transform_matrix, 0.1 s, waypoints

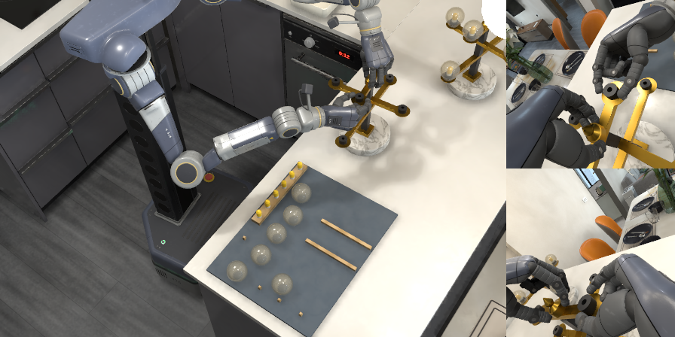R 618 100 255, 8 97 -25, 100 -8 0, 17, tips 15 24 124, 15 69 126, 6 43 74, -10 41 66, -22 40 59. L 618 176 262, -1 1 -100, -72 69 1, 24, tips 18 -28 124, 24 -67 125, 6 -67 125, -10 -40 61, -21 -40 56. Base. Camera 1045 -1074 1614, -34 49 -80, 87 48 -8
right matrix: 0.019 0.997 0.080 0.618 0.249 -0.082 0.965 0.100 0.968 0.002 -0.249 0.255; gripper: 0.017; thumb: 0.015 0.024 0.124; index: 0.015 0.069 0.126; middle: 0.006 0.043 0.074; ring: -0.010 0.041 0.066; little: -0.022 0.040 0.059
left matrix: -0.691 -0.723 -0.008 0.618 -0.723 0.691 0.005 0.176 0.002 0.010 -1.000 0.262; gripper: 0.024; thumb: 0.018 -0.028 0.124; index: 0.024 -0.067 0.125; middle: 0.006 -0.067 0.125; ring: -0.010 -0.040 0.061; little: -0.021 -0.040 0.056
base: 0.000 0.000 0.000

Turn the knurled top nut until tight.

right matrix: 0.025 0.997 0.079 0.618 0.254 -0.083 0.964 0.099 0.967 -0.004 -0.255 0.255; thumb: 0.014 0.024 0.125; little: -0.021 0.040 0.059
left matrix: -0.304 -0.953 -0.010 0.617 -0.953 0.304 -0.009 0.175 0.011 0.007 -1.000 0.262; gripper: 0.022; thumb: 0.017 -0.029 0.124
